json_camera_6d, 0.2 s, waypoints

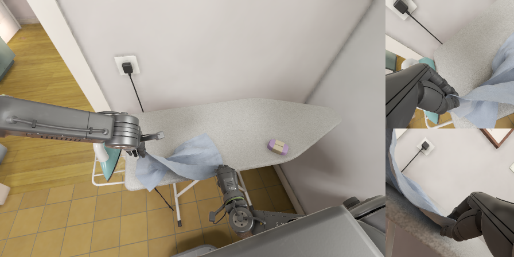R 91 160 676, -14 -7 99, -13 -99 -9, 0, tips 12 31 105, 16 42 105, 3 39 106, -11 40 103, -23 40 92. L -162 78 590, 7 75 66, 33 60 -73, 0, tips 13 -31 105, 18 -43 106, 3 -38 105, -10 -38 102, -24 -40 92. Camera 1533, 0 -61 -79
{"right": {"position": [0.091, 0.160, 0.676], "rotation": [-0.982, 0.142, -0.126, -0.131, -0.987, -0.088], "gripper": 0.000, "thumb": [0.012, 0.031, 0.105], "index": [0.016, 0.042, 0.105], "middle": [0.003, 0.039, 0.106], "ring": [-0.011, 0.040, 0.103], "little": [-0.023, 0.040, 0.092]}, "left": {"position": [-0.162, 0.078, 0.590], "rotation": [0.942, -0.268, 0.204, 0.329, 0.605, -0.725], "gripper": 0.000, "thumb": [0.013, -0.031, 0.105], "index": [0.018, -0.043, 0.106], "middle": [0.003, -0.038, 0.105], "ring": [-0.010, -0.038, 0.102], "little": [-0.024, -0.040, 0.092]}}

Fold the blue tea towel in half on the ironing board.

{"right": {"position": [0.093, 0.123, 0.667], "rotation": [-0.982, 0.120, -0.147, -0.129, -0.990, 0.052], "gripper": 0.000, "thumb": [0.015, 0.051, 0.098], "index": [0.016, 0.031, 0.102], "middle": [0.004, 0.035, 0.103], "ring": [-0.010, 0.039, 0.102], "little": [-0.023, 0.040, 0.092]}, "left": {"position": [-0.174, 0.048, 0.599], "rotation": [0.942, -0.266, 0.206, 0.328, 0.590, -0.737], "gripper": 0.000, "thumb": [0.014, -0.048, 0.099], "index": [0.017, -0.032, 0.102], "middle": [0.004, -0.033, 0.103], "ring": [-0.010, -0.039, 0.102], "little": [-0.023, -0.040, 0.092]}}
